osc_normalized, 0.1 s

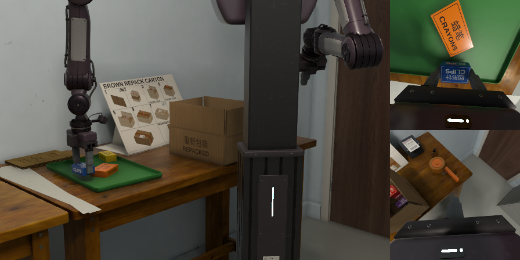R 397 -232 284, 62 -1 -79, 6 -100 6, 0. L 158 545 44, -1 -1 -100, -78 -62 1, 64. Base. Camera -1512 312 520, 97 -7 -21, -8 -100 0

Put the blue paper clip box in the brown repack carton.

[0.000, 0.000, 0.000, 0.000, 0.000, 0.000, 1.00, 0.071, -0.060, 0.120, -0.043, 0.026, -0.014, 0.01, 0.000, 0.000, 0.000]
